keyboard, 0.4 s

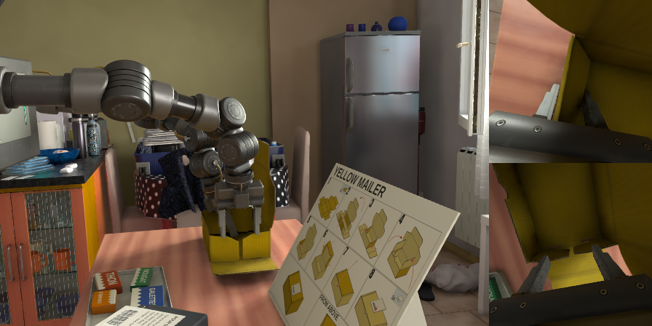R -23 340 1162, -2 98 18, 99 -1 16, 72. L -49 403 1379, 32 95 5, 15 0 -99, 38. Base. Camera 420, -1 15 99, 100 4 0

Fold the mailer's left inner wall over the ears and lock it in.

L> f1 w1 x15
